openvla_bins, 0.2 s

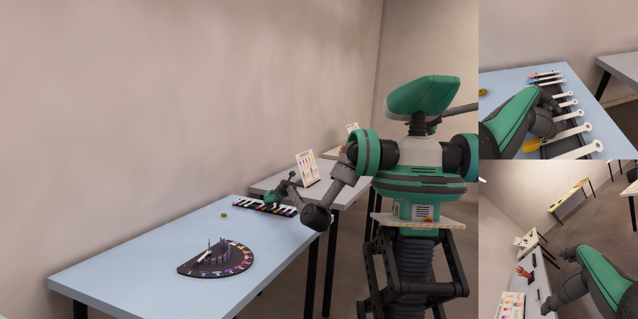R 851 -165 1980, -41 15 90, 91 8 40, 96, tips 15 -12 123, 21 106 124, 4 106 125, -13 107 122, -28 104 102. L 179 232 2107, 20 70 69, 88 18 -43, 7, tips 15 -31 125, 15 -62 126, 6 -44 74, -10 -41 66, -21 -39 59. Base. Camera 677, 4 -98 -20

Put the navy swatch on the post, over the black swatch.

128 128 128 128 128 128 255 128 128 128 128 128 128 128 128 128 128 128 128 128 128 128 128 132 129 128 128 128 20 128 128 128 128 128 128 128 128 128 128 128 128 128 128 128 128 128 128
